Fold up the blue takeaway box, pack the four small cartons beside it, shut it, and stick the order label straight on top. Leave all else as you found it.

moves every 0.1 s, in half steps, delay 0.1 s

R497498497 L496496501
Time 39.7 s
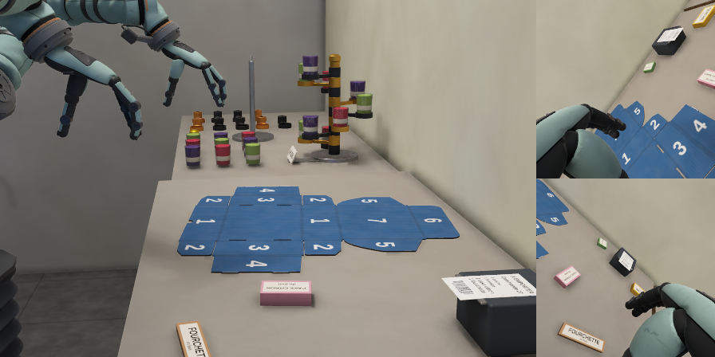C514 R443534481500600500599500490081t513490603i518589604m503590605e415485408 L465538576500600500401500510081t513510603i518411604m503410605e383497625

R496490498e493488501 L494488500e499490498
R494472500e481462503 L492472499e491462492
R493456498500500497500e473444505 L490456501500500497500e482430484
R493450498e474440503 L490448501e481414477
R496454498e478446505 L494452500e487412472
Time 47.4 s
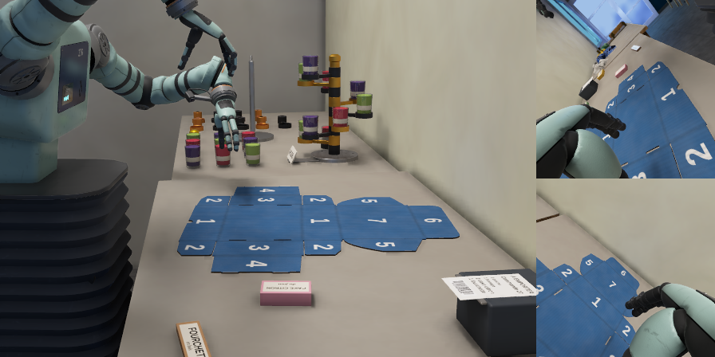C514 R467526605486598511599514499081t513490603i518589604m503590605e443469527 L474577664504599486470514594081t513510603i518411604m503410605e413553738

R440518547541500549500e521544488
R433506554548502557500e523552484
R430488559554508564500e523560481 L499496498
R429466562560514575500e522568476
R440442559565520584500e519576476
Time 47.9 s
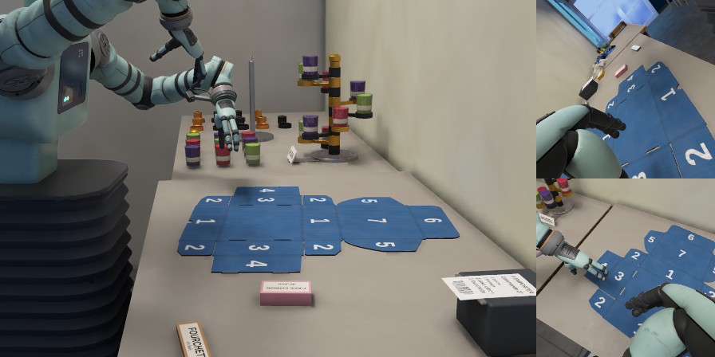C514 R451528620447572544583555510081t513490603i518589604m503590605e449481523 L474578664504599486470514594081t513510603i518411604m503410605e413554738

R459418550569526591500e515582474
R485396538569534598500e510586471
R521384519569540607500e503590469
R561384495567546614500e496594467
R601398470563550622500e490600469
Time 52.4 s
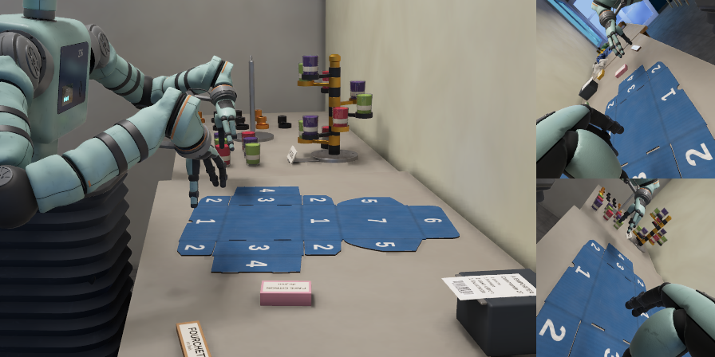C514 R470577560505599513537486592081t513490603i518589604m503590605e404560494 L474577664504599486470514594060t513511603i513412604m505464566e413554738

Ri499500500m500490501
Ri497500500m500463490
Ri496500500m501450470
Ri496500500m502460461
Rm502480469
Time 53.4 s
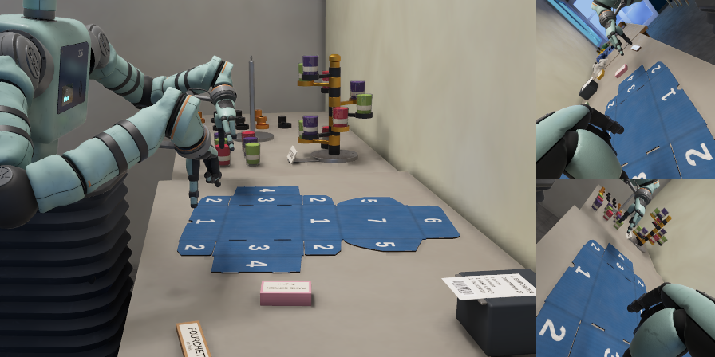C514 R470577560505599513537486592060t513489603i513588604m505537564e404560494 L474578664504599486470514594060t513511603i513412604m505463562e413554738

R495516504502496499500t500511496i500488492 L495516497500502500500t500489496i500512492
R494526508503496497500t500513489i500490489 L495526494499506498500t500487489i500510489
R492532509503494497500t500511489i500494491 L494532492496506498500t500488489i500506491
R492534509502494499500t500508499i500495500m500500499 L491534492497506500500t500492499i500505500m500500499
R492536509502494499500t500500498i500500498m500499500 L491534492497506500500t500500498i500500498m500500501
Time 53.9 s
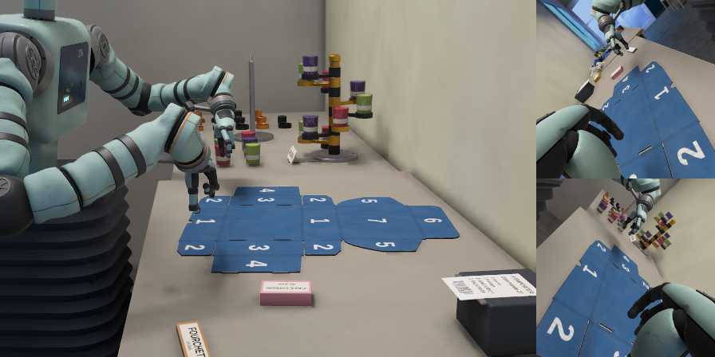C514 R469584561506599515533484593035t513507595i513571595m505537562e402564496 L473585663504599484473516595034t513493595i513429595m505463562e411558736

R492536509503494500500t500502496i500499497m500500501 L492534494496506498500t500499496i500501497m500500501
R492536509504494499500t500509496i501492497m500500499 L491536492497506497500t500491496i501508497m500500499
R492536509503494497500t500499498i500501498m500501500e488528523 L492536491499506498500t500501498i500499498m500500499
R491536508502494499500t500500498i500501499e488526523 L494534492497506500500t500500498i500499499m500500499
R492534509502494499500t500505498i500496498m500500499 L492534494497506500500t500495498i500504498m500500499
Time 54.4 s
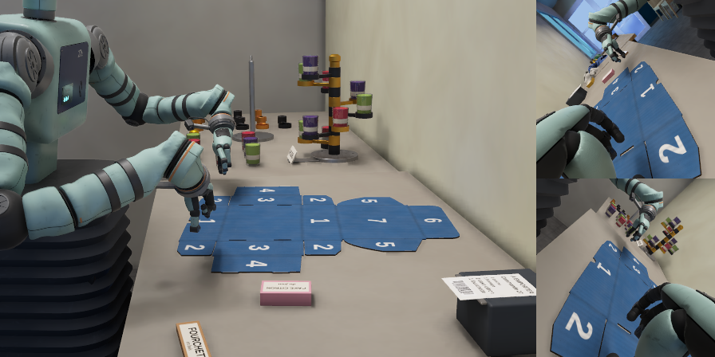C514 R468595564505598518528481594028t513512593i513567593m505537562e398570501 L471595660504598482479519596028t513488593i513433593m505463562e408564733

R494528508502494499500t500499498i500501498m500500501 L492530494499506498500t500501498i500499498m500500501
R494520505502496499500 L493520495499504498500
R497512503502498499500 L496510498
L496504498500502500500
Le500508494
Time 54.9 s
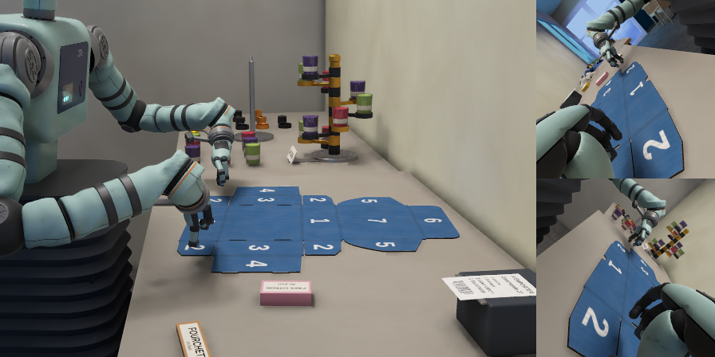C514 R467602566505598520524479595030t513510591i513569591m505537563e396574504 L470601659504598480483520596030t513490591i513431591m505463562e406568730

L500496500
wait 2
L497498500
R497498500
R498504501 L497504500
R498512501 L499512498
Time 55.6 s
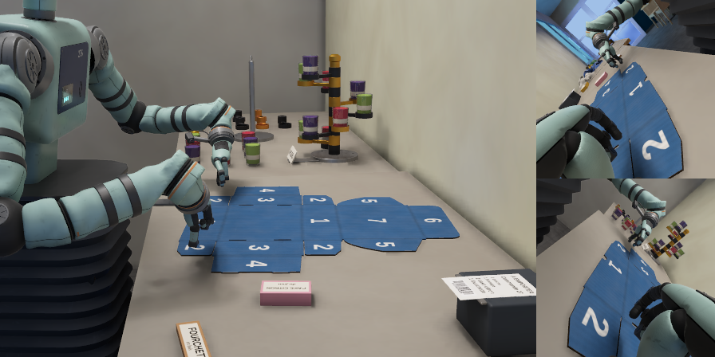C514 R467602566505598520524479595031t513510591i513570591m505537563e396574504 L470602659504598480483520596031t513490591i513430591m505463562e406569729

R497520503 L499520498
R497524503 L499524498
R498522501 L496522498
R498516501 L497516500
R497508500 L499508498
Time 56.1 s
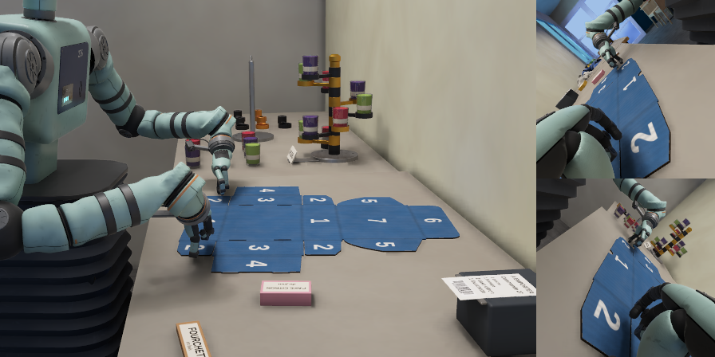C514 R467608566505598520524479595031t513510591i513570591m505537563e395577506 L470608659503598480483520596031t513490591i513430591m505463563e405572727

hold
Rt500499500
Lt500501500
hold
R500502503t501498500 L499502498
R501500504 L499500496
R499500508 L498500491
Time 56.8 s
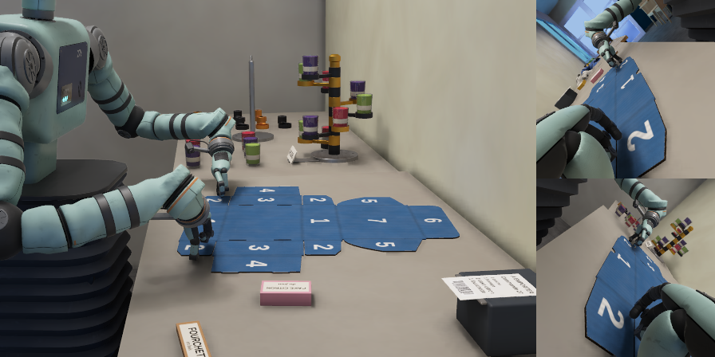C514 R466608566506598519524480595031t512510591i513570591m505537563e395577507 L470608659504598481483520597031t513490591i513430591m505463563e405572727

R499500511t501499500 L498500486
R499500514503500500500 L498498486497500500500t500501500
R499496511504500499500 L498496488494500500500
R498484510512500498500 L496484493489500499500
R498470507520500496500e488506507 L498470494482500497500
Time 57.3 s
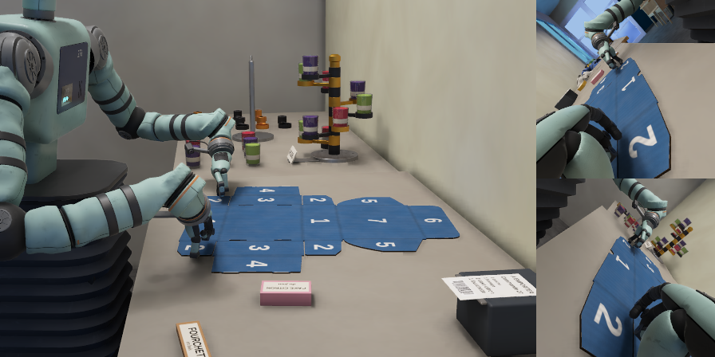C514 R467608568506598520524479595034t512507591i513570591m505537563e396577507 L470608656504598479483521596033t512493591i513430591m505463563e405572726

R498458507526500494500t501503499e484508509 L496458493473500496500t501497499
R496452511530500493500t501504499e483510511 L495452488469498494500t501496499
R497450521530504493500t501505499 L496448480469496494500t501495499
R500450531526510494500t501506499 L497448469472490495500t502494499
R503458547516520494500t502506499 L500458453482480497500t502494499
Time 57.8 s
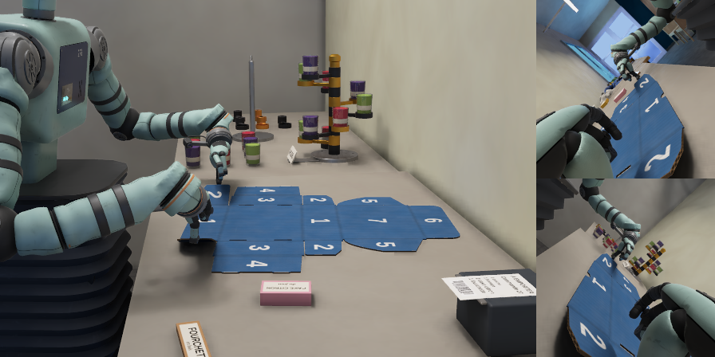C514 R467597570511590541523457588035t512505591i513570591m505537563e392579509 L470597654508591459484542589035t511494591i513430591m505463563e401573726

R507470562506530498500t502506499 L504472439494470500500t503494499e489530468
R512490571500538503500 L506490430501462502500e490540454
R515506571497542505500e488546573 L508504425504458505500t503500500e490550438
R518520568491544508500t501495501e488550591 L511518429508456506500t502505501e489558418
R517520564488546510500t501494501e492546603 L512520433512454508500t501506501e489558400
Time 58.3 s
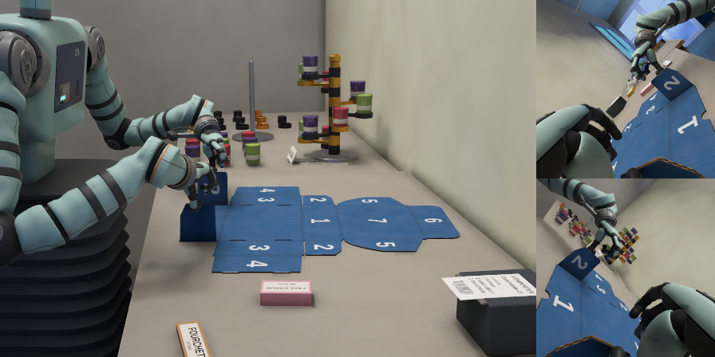C514 R468589585522590538546456577025t514516590i513570591m505537563e390585519 L470589640520590461459544580025t514484589i513430591m505463563e399580718

R509524558485546513500t500496501e495536609 L505524441517454511500t500504501e490552388
R506534550483546517500t500496500e500524599 L502534449518454516500t500504500
R505542543483540520500t500497500e511512566 L501542457517460517500t500503500e494526403
R506548532486534517500t500498500e520504536 L503548466517466517500t500502500e507512440
R505534519491524511500e516500513 L503534479512476511500e514504473
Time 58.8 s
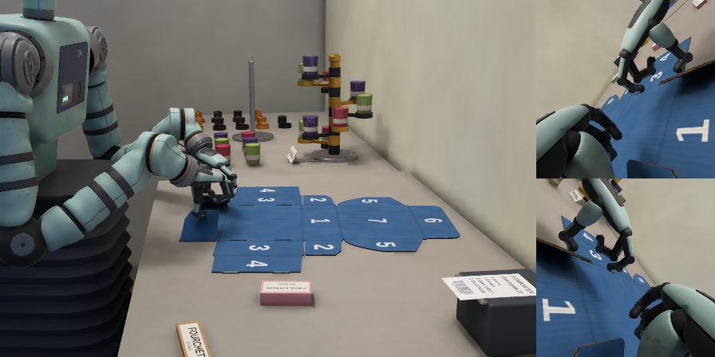C514 R472599599519597515579475557032t514509591i513570591m505537563e390594543 L473599626519597483425525562032t514491591i513430591m505463563e397593690

R502510506497512505500e514498498 L502510496505488506500t499501500e512498495
R498476486498504501500t499500500e520494480 L499474514501496502500e512496505
R496446467e522494476 L499446533t499500500
R495440447500500500500e515492472 L501442551
R495450431 L503450568t499499500
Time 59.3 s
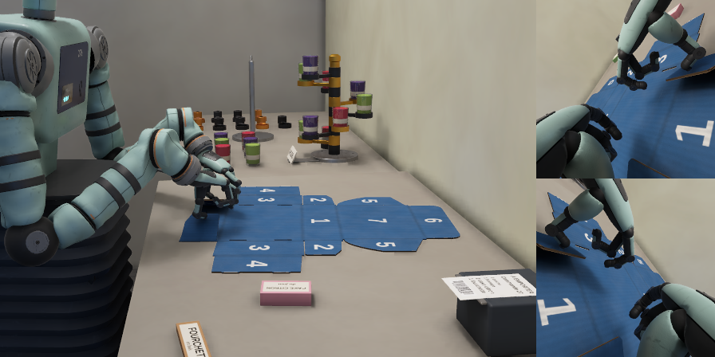C514 R473600599516598508586482548033t513508591i513570591m505537563e395593542 L474600626514599491417517554033t513492591i513430591m505463563e400593688

R497462419t500501500 L503460581t500499500
R498472413500498500500 L502472587500502500500
R506482414500486500500 L512484586500514500500e506464591
R519492416500470500500e506464417 L527492582500528500500e517452601
R533508421500454500500e518458422 L540506576500544500500e525448583
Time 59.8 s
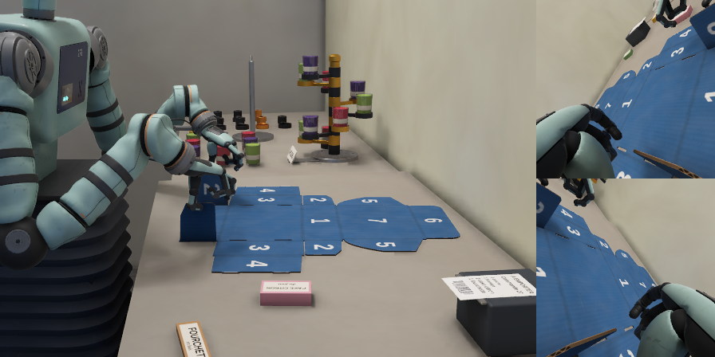C514 R473589576515598510584482552032t513509591i513570591m505537563e395588526 L475589648514598490420518558032t513491591i513430591m505463563e401587705

R542522426500444500500e531454435 L551522570499558498500e534452563
R547530429502438499500e545458451 L554530567497562500500e546458540
R546536430503436497500e557462468 L551536567497564500500e559464521
R544538431503436497500e570464483 L548540564499564498500e570466506
R543538433502438499500e583462496 L547540562497562497500e580466493
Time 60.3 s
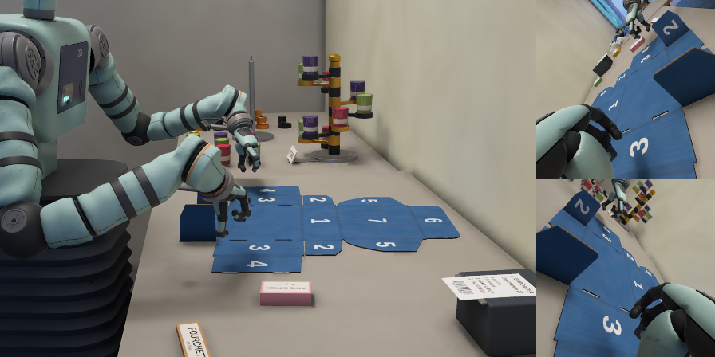C514 R483595557509598516552482584032t513509591i513570591m505537563e404577510 L487595666508598484454518587032t513491591i513430591m505463563e412575720

R536536449502448499500 L540534548496552498500e575472481
R524530469502462499500 L527528529499538498500
R510516487499480498500 L512516514502520499500
R500504494 L500504503
R497498500
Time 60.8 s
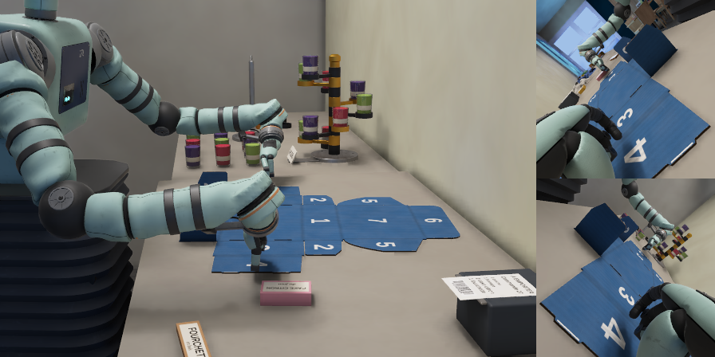C514 R493605544501598521507479597032t513509591i513570591m505537563e421570511 L498605679500598479499521598032t513491591i513430591m505463563e428568717

hold
hold
L500498500
L501498502
hold
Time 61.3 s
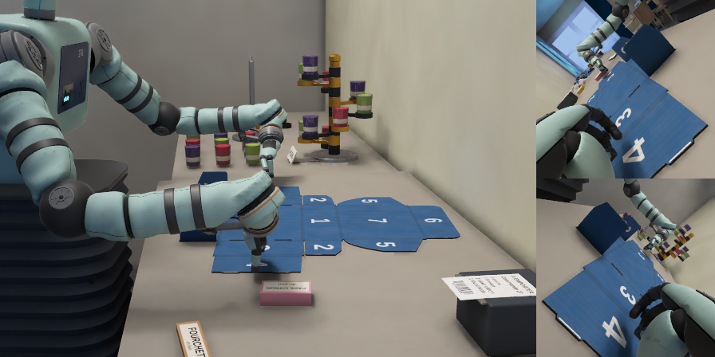C514 R493605544502598520507479598032t513509591i513570591m505537563e421570511 L498605679500598479499521598032t513491591i513430591m505463563e428568717

hold
R497502500 L499502498
R497508500 L500508497
R498510501 L499512496
R500510503 L498510494
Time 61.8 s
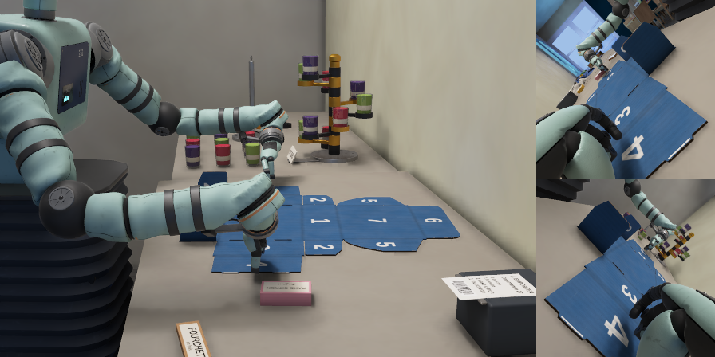C514 R493607544502598520507479598032t513509591i513570591m505537563e421570512 L498606679500598479499521598032t513491591i513430591m505463563e429569717

R499506508 L498506491
R499500511 L498500488
R499498511503500500500 L500500487
R499494511 L498496488497502500500
R501484510507500499500 L498484491492502499500
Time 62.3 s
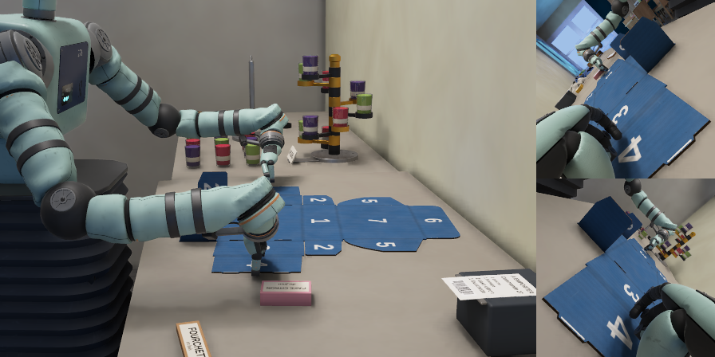C514 R493608546502598521507479598032t513509591i513570591m505537563e421571513 L498608676500598480499520598032t513492591i513430591m505463563e429570715

R499470508514500498500 L498472491487500500500t499498499
R498460510517500499500t500503499 L497460490484500500500t499496498
R497456515517500499500t499504498 L496454485482502500500t499495498
R498454523514500498500t499506498 L496454477484502500500t499494498
R499458533510500499500 L496458467490500501500t499493498
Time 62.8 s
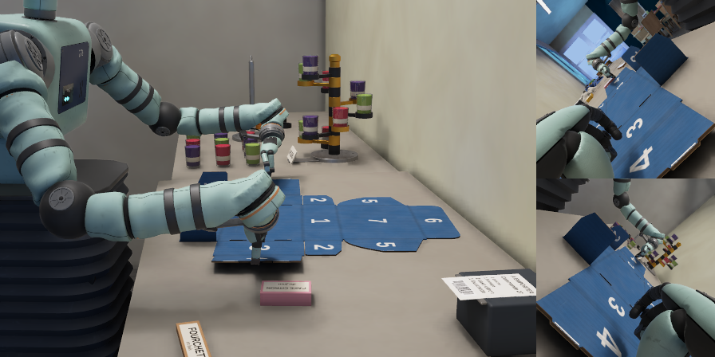C514 R493600548502595531507469595036t513505592i513570591m505537563e421570511 L498600675500595469500531595035t513494592i513430591m505463563e429568717

R499466540507500499500t500507497 L497466459493500501500
R502476543t500508498 L498478457t500493498
hold
R501512507 L501512492
R500524482504498502500t501500499 L503524519
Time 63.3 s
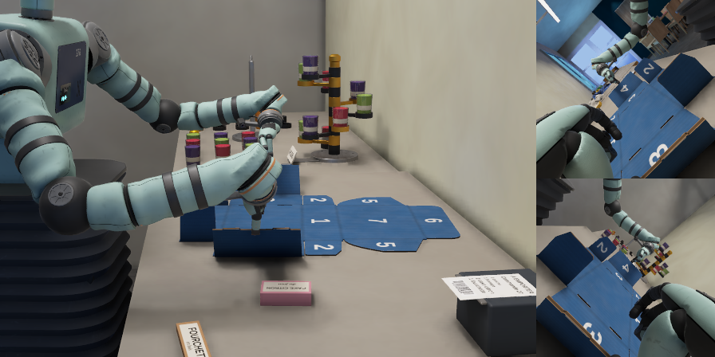C514 R493591554504594534507466594028t512513590i513570591m505537563e422569511 L497591668501594466500534594028t512487590i513430591m505463563e430567717

R499532462t502498500 L502532537t501502500
R498524460t502497500 L501524538496500501500
R497508469503500500500t501497500 L500510531t500503500
R495498481t500496501 L495498519t500503501
Rt499497501 L494494508t500503501
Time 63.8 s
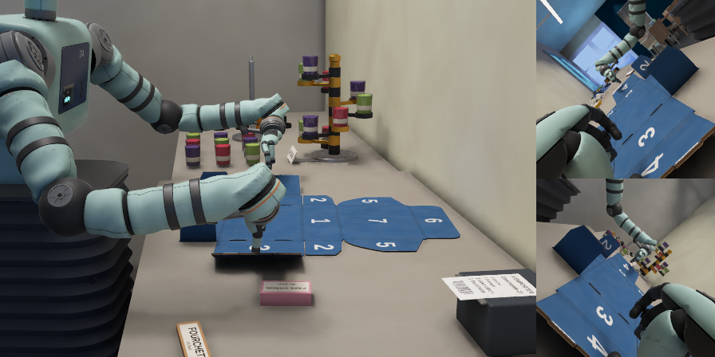C514 R494596546502593536507464593028t514513590i513570591m505537563e421568509 L499596676500593464500536593028t513487590i513430591m505463563e429567718

R496496498
hold
Lt500501500
hold
R507496499 L507498499
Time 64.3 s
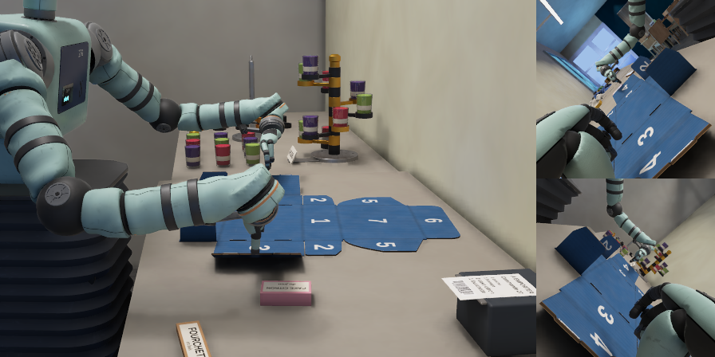C514 R493596545503593536507464593031t513510591i513570591m505537563e421568509 L498596677500593464500536593031t513490591i513430591m505463563e429567719

R522496498497502500500 L523496499503498500500
R546496498496506501500 L546496498506496500500
R571496498493508501500 L571496498507492499500
R585496499491510502500 L586494493507490499500
R589496504490510501500 L588494486508490501500
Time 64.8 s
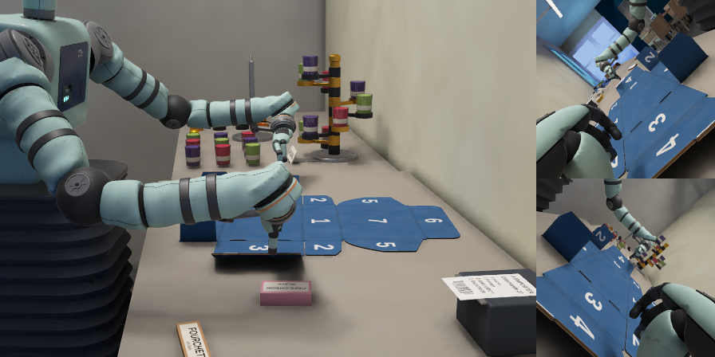C514 R503596545503594533510466594031t513510591i513570591m505537563e430564513 L508596677501594467497533594032t513491591i513430591m505463563e438563714

R576498522490510501500 L574500470510490499500
R555504547489510499500 L550506445512490498500
R532514567489510499500 L526514428512490498500
R516528575492512499500 L509526424510490499500
R506534563492510499500 L500532435507490499500
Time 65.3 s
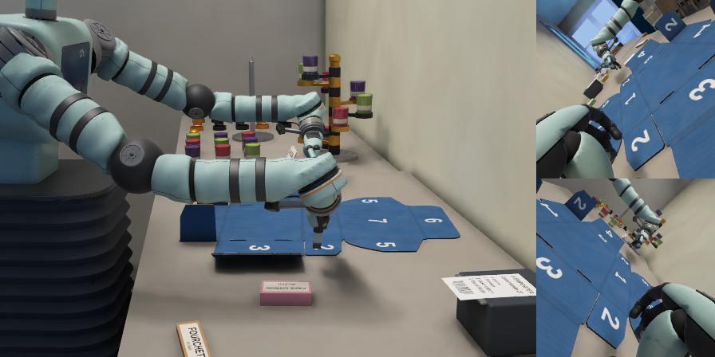C514 R522598553504597525519475595031t513510591i513570591m505537563e446556525 L526598666502597475489525596032t513491591i513430591m505463563e453555700

R501530541494506500500 L497530459504492499500
R498520523497504500500 L496520480
L496508493
L497500500502500499500
hold
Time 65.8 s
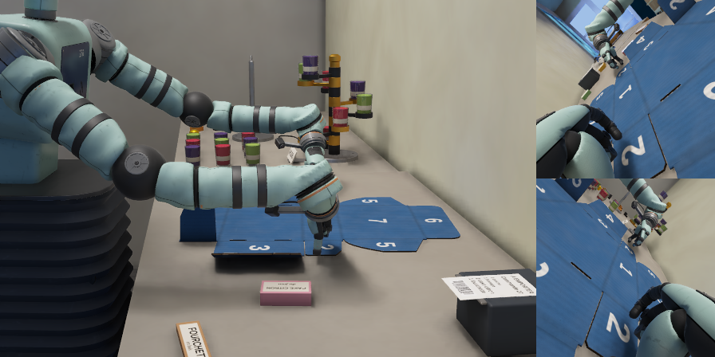C514 R523605563505598520524479595031t513510591i513570591m505537563e445560530 L526605656503598479484521596032t513491591i513430591m505463563e452559695

hold
hold
L496496501
L494494500
L494494500
hold
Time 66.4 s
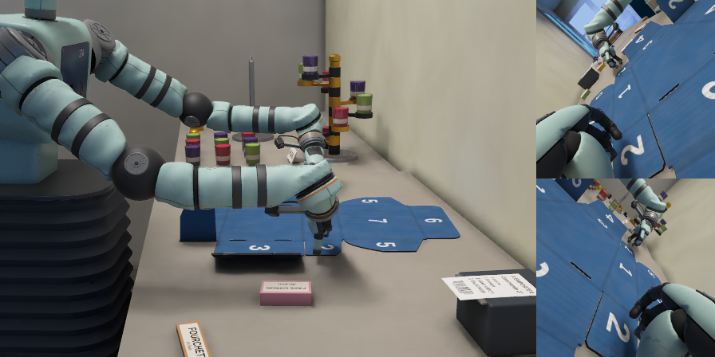C514 R523605563505598520524479595031t513510591i513570591m505537563e445560530 L526605657504598480484521597032t513491591i513430591m505463563e452560695

hold
R497502500 L496502498
R496508501 L497508497
R495512504 L496510495
R497510505 L496510495
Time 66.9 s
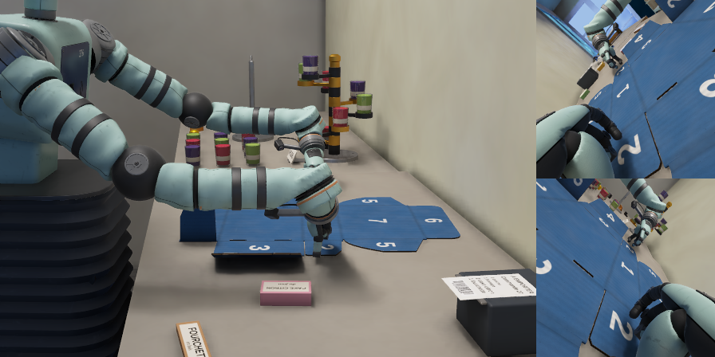C514 R523607563505598520524479595031t513510591i513570591m505537563e445561531 L526607656504598480484521597032t513491591i513430591m505463563e452560695

R496504508 L496506493
R496500511 L495500488
R497500513t500499500 L497498487498500501500
R499496511504500499500 L498494488497500500500
R498484507510500497500t501500500 L498484491490500498500
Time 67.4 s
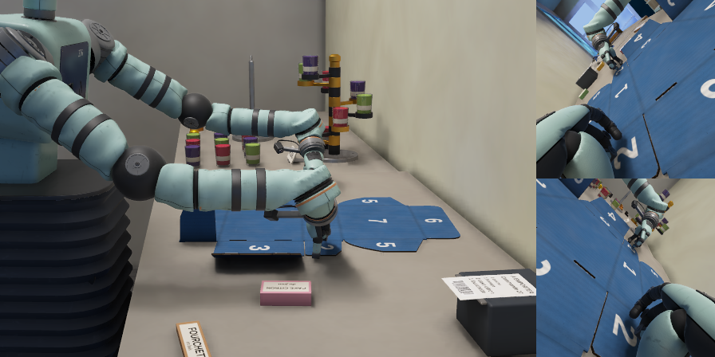C514 R522608565505598520524479595032t512509591i513570591m505537563e445561532 L526608654503598480484521596032t512491591i513430591m505463563e452560693

R497470505517500496500 L496470493482500497500
R496458508523500494500t501503499 L495458491473500496500t501497499
R496452511529500491500 L495452488471498496500
R498448520529502491500t501505498 L496448480471496496500t501495498
R499450530528508492500t502505498 L496448470472494495500
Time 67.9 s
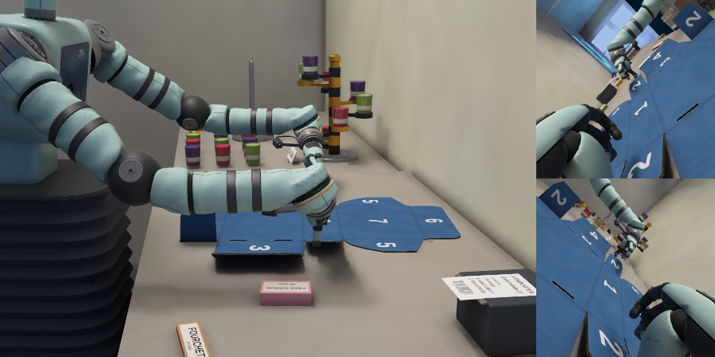C514 R523599567510592538523460589035t512506591i513570591m505537563e443563530 L526599652507592461484539590034t512494591i513430591m505463563e450562695

R503458544517518496500t502505498 L498458454482482497500t501495499
R508470556507528499500t502504499 L502470443493470501500t502496499
R510488565500536503500 L504488436501464502500
R513502568495540504500 L506502432505460503500t502500500
R514516567492542506500t501496500e482532531 L507516431508458506500t501503501
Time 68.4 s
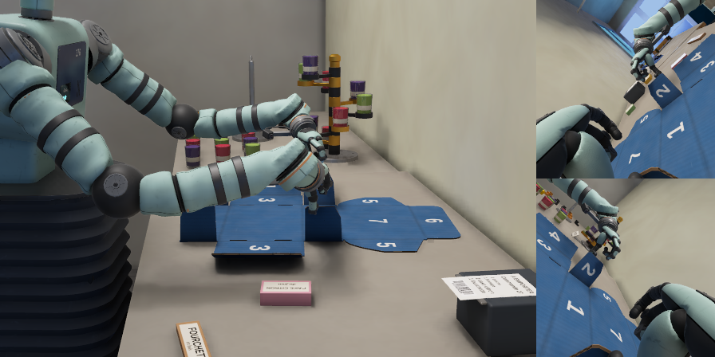C514 R524588579521589540542454579026t513515589i513570591m505537563e438568530 L526588640518589458465546582025t513485589i513430591m505463563e444568696

R514528564488544510500t500493501e488528539 L510526434512456508500t500507501
R512524561485544513500t500495500e498518544 L507524440516456510500t500505501
R505528553483544514500t500496500e504510554 L499528446519458513500t499504500
R503536544484542516500t500497500 L498538454518460516500t499503500
R502546537486536517500e514496551 L500546463517464517500
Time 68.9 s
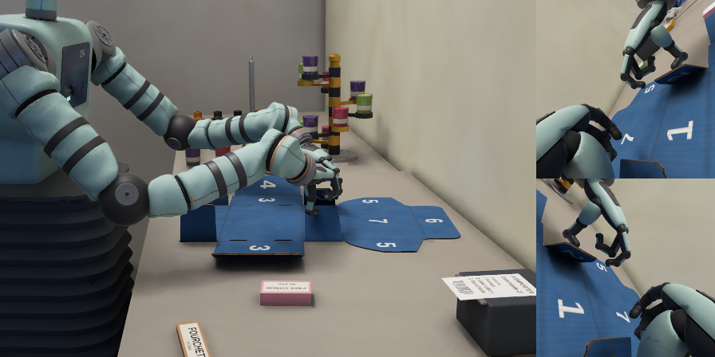C514 R528597594522596518575471560032t513509591i513570591m505537563e436574541 L529596625520596480430529566032t513491591i513430591m505463563e443573688

R503544526489526515500t500498500e516490528 L501542476512474514500
R503526510494516508500e513492515 L501526489506484508500
R500490494497508503500 L501492504504492502500
R498456478t500500499 L500458521t500500499
R495442460 L499442543
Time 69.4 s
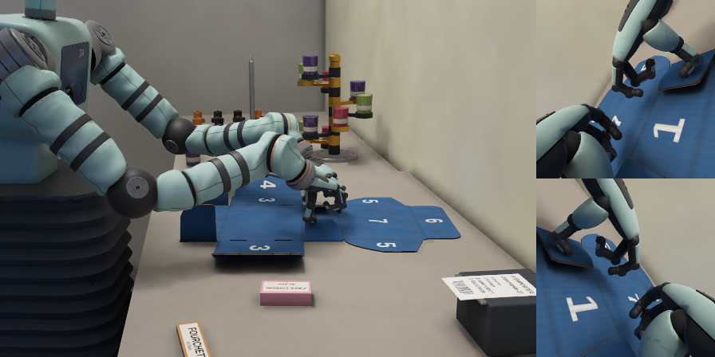C514 R529602597515598509586482548034t513507591i513570591m505537563e438573548 L530602622515598490418517554033t513492591i513430591m505463563e443573678

R494444440t499501499 L499442561500500500500t500499499
R494454427 L501454572t500499500
R494466421t500501500 L502468580
R493470423500494503500 L500470578501504502500
R489468431498488504500 L495466569503512503500
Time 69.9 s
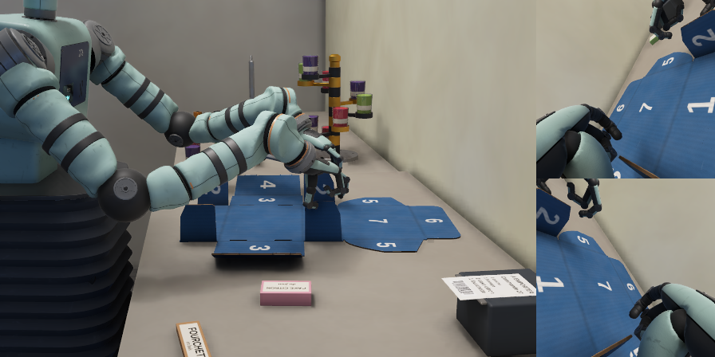C514 R528590579515598508586482548032t513509591i513570591m505537563e437571536 L530590640515598490418517554032t513491591i513430591m505463563e443571690

R482462457495472507500 L486462543505528506500
R477462485494460508500 L477462516506540508500
R479468500494462508500 L478470502506538508500
R484476503495472507500 L484476500505530506500
R490486501498484504500 L490486501504516505500
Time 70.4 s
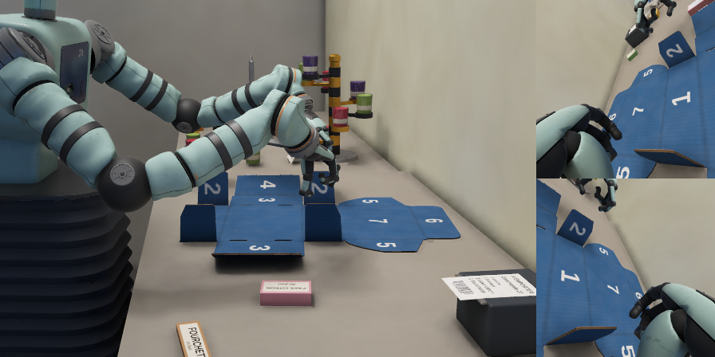C514 R524582571508599507572489569032t513509591i513570591m505537563e440564526 L526582648508599492434511574032t513491591i513430591m505463563e446564699

hold
hold
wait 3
L499498498
hold
hold
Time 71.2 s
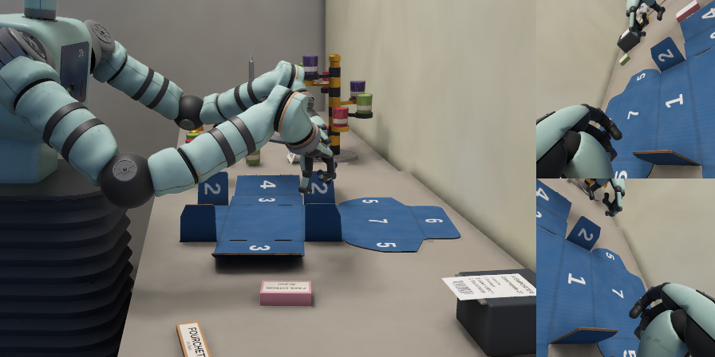C514 R523581572506600507567491574032t513509591i513570591m505537563e441562526 L526581648505600493439509579032t513491591i513430591m505463563e448562699

hold
Lt500500501i499499502
Lt501503506i500495508m499499510
Lt503510511i502488513m499491527
Lt501516511i504485511m498468540
Lt499516507i504489506m499450533
Lt500511502i503495501m499461517
Lt499505500i502497500m500476503
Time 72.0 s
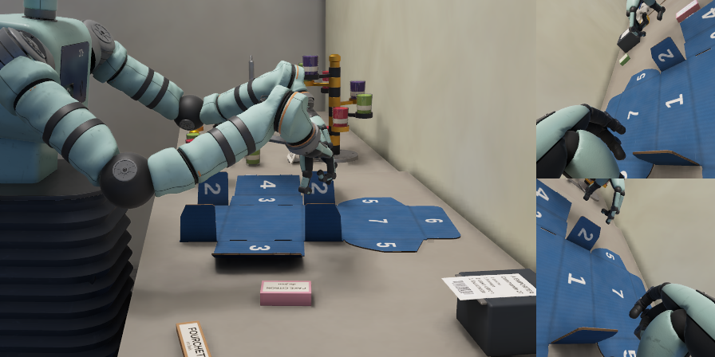C514 R523581572506600507567491574032t513509591i513570591m505537563e441562526 L526581648505600493439509579067t514505603i516414604m504439602e448562699

Lm500488499
hold
hold
hold
Rt500500501i499501502
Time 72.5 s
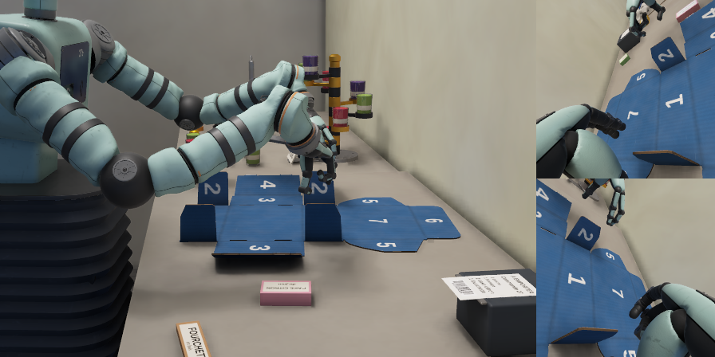C514 R523581572506600507567491574032t513509591i513570591m505537563e441562526 L526581648505600493439509579081t513510603i518411604m503410605e448562699

Rt501497506i500505508m499500509
Rt501491511i502512513m499511529
Rt499484511i504515511m498531539
Rt500484507i504511506m499549533
Ri503505501m499539516
Rt500496500i502503500m500527503
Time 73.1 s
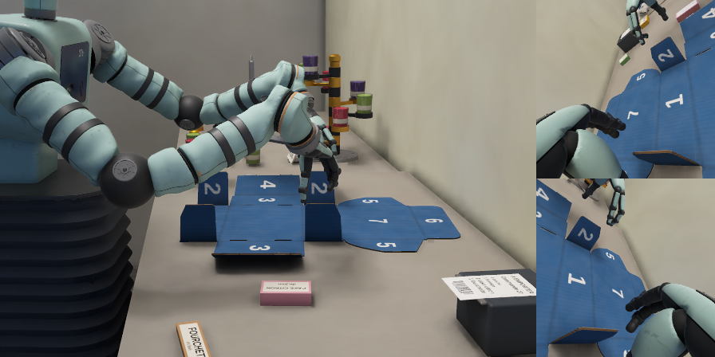C514 R523581572506600507567491574074t513492604i516587605m503571605e441562526 L526581648505600493439509579081t513510603i518411604m503410605e448562699

Rt499498500m500512500
Rm500507500
hold
hold
R488498502497496497500t500507501i500492501m500495499 L497498500500504500500t500495501i500508501m500506500
R474498503496492495500t500513501i500486501m500489499 L496498498500508500500t500489501i500514501m500512500
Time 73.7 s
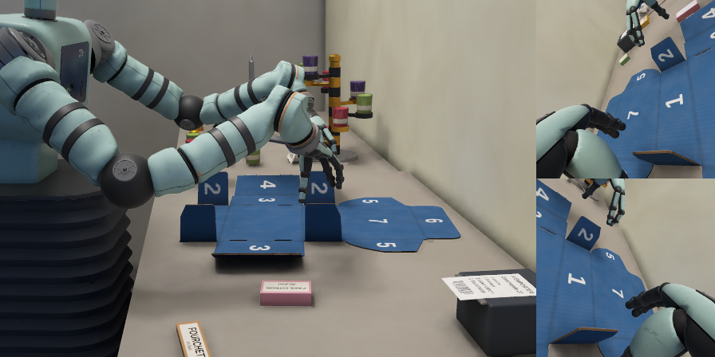C514 R523581572506600507567491574081t512489603i518589604m503589606e441562526 L526581648505600493439509579081t513510603i518411604m503410605e448562699

R460498505495488494500t500513502i500486501m500488500 L495498497501514502500t500488501i500514501m500513500
R448500507492482491500t500509501i500488500m500487500 L493498495501520504500t500487500i500512500m500513500
R440502506494480490500t500506500i500488500m500487501e467524486 L495498494501522504500t500488500i500512500m500512500
R438500507494480490500t500503498i500489500m500488500 L495500494503522503500t500488500i500511500m500512500
R437500509494478490500t500506499i500488500m500488500 L493500495503522503500t500487500i500512500m500512500
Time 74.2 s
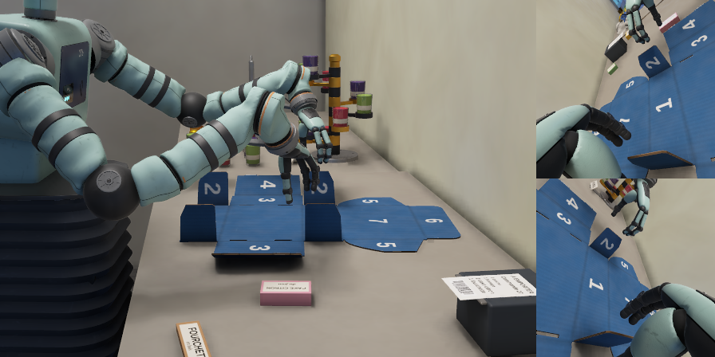C514 R512581573513599503556490582056t513504606i518571605m503573605e434567522 L525581647502600493451507587054t513495605i518429606m503427605e450560698

R437502509491478489500t500509500i500495500m500489500 L493500495501522504500t500489500i500505500m500510500
R438502507491478489500t500510500i500495500m500495500 L493498495501522504500t500495500i500505500m500505500
R437500509492478491500t500511500m500496500e467516486 L493498495503522503500t500497500m500504500
R437500509494478490500t500502499i500496499 L493498495503522503500i500503500m500501500
R438502507494478490500t501513497i500489497m500493498 L493500495501522504500t500490498i500508498m500504499
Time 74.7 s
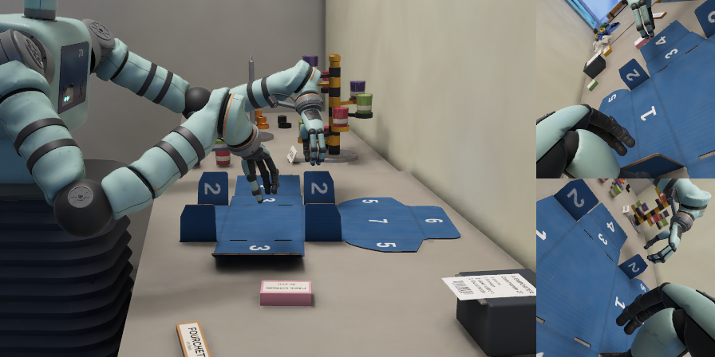C514 R495582575524597499537492592033t513515605i518560606m503560605e424572516 L523582645497600495470504595029t513482605i518440606m503440605e454556695

R438502507492478491500t500503500i500499500m500499500 L495500494501522504500t500498499i500502499m500501500
R438502507491478489500t500509499i500496500m500498500 L493500495501522504500t499500500i500499500
R438502507491480489500t501516496i500493498m500496499e465510490 L493498495503522503500t500503501i500496501
R440502509492480491500t500498501i500504501m500502501 L493500495503522503500t500502501
R444504508495480491500i500506501m500503500 L493504495501520504500
